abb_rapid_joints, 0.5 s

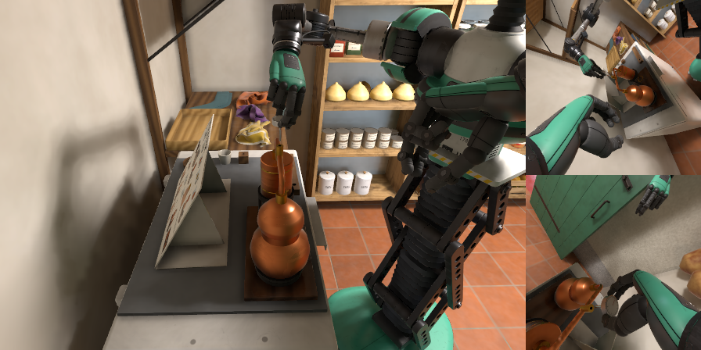R joints 97 60 -81 108 -79 63 151, 480 -147 1263, 26 -8 -96, 29 96 0, 33, tips 15 21 124, 24 69 126, 6 70 125, -10 43 56, -22 42 51. L joints 75 49 -38 85 104 -95 -73, 509 225 1337, 42 -10 -90, 22 98 -1, 22, tips 15 -28 124, 24 -65 125, 7 -65 125, -10 -40 66, -21 -39 60. Torso joints 426. Base. Camera 853 426 1564, -41 -73 -55, -87 49 0
T_ROB_R: MoveAbsJ [96.7,59.8,-80.6,107.8,-79.2,63.5,150.5], vmax, fine, tool0;
T_ROB_R: g_MoveTo 33.0;
T_ROB_R: Set_thumb [15.0,21.4,124.2];
T_ROB_R: Set_index [23.7,68.8,125.5];
T_ROB_R: Set_middle [6.0,70.0,125.4];
T_ROB_R: Set_ring [-9.8,42.6,55.8];
T_ROB_R: Set_little [-21.9,41.9,51.1];
T_ROB_L: MoveAbsJ [75.3,48.9,-37.8,85.0,104.3,-94.9,-73.3], vmax, fine, tool0;
T_ROB_L: g_MoveTo 21.6;
T_ROB_L: Set_thumb [14.8,-28.4,124.2];
T_ROB_L: Set_index [23.7,-65.0,125.4];
T_ROB_L: Set_middle [6.7,-64.9,125.4];
T_ROB_L: Set_ring [-9.8,-40.2,65.8];
T_ROB_L: Set_little [-21.0,-39.0,59.6];
Set_torso [426.0];
Set_base [0.0,0.0,0.0];

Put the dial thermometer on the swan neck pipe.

T_ROB_R: MoveAbsJ [96.2,60.3,-80.8,108.4,-79.5,62.6,150.4], vmax, fine, tool0;
T_ROB_R: g_MoveTo 18.2;
T_ROB_R: Set_thumb [16.0,36.4,121.2];
T_ROB_R: Set_index [22.8,62.0,124.1];
T_ROB_R: Set_middle [5.8,62.1,123.1];
T_ROB_R: Set_ring [-9.9,42.7,55.5];
T_ROB_R: Set_little [-21.3,41.3,50.8];
T_ROB_L: MoveAbsJ [75.2,48.9,-37.8,85.0,104.3,-94.8,-73.3], vmax, fine, tool0;
T_ROB_L: g_MoveTo 21.4;
T_ROB_L: Set_thumb [14.7,-28.5,124.2];
T_ROB_L: Set_index [23.7,-64.8,125.4];
T_ROB_L: Set_ring [-9.8,-40.2,65.4];
T_ROB_L: Set_little [-21.1,-39.1,59.1];
